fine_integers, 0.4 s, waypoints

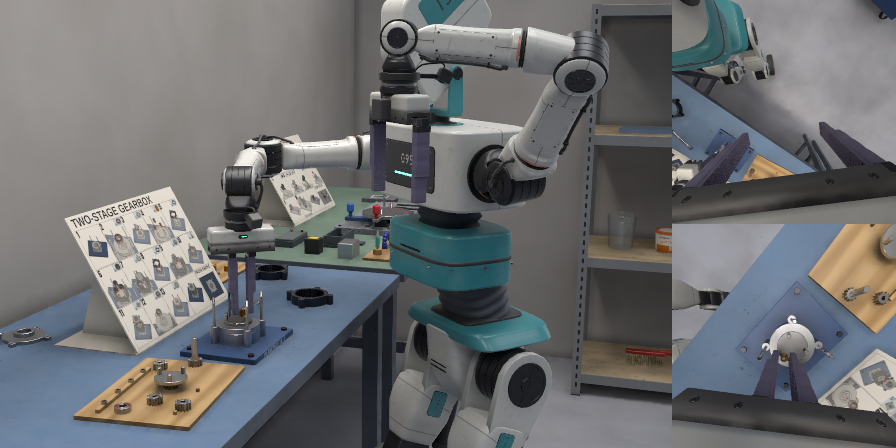R 507 -43 923, 0 0 -100, 99 -17 0, 19. L 336 285 1201, 0 0 -100, 0 100 0, 128. Base. Camera 1107 1613 1450, -43 -88 -20, -90 44 0
50678,-4258,92326,24014,20247,3,1861,33590,28508,120053,-2,31412,-5,12800,0,0,0

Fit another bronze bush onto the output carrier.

50672,-4257,93757,23973,20303,24,1861,33584,28498,120039,-2,31413,-5,12800,25,10,14
